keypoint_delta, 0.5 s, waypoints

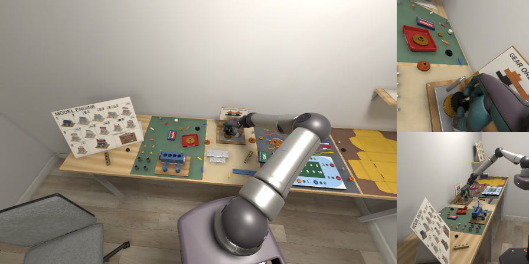R 203 816 658, -2 100 2, -65 -3 76, 15, tips 17 26 107, 17 68 108, 7 44 68, -10 41 61, -22 40 55. Base. Camera 879, 0 78 63, 100 0 0

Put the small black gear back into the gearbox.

R494461499497499504503500497t500500500i500500500m500500506r500499505l500499504 B500500500
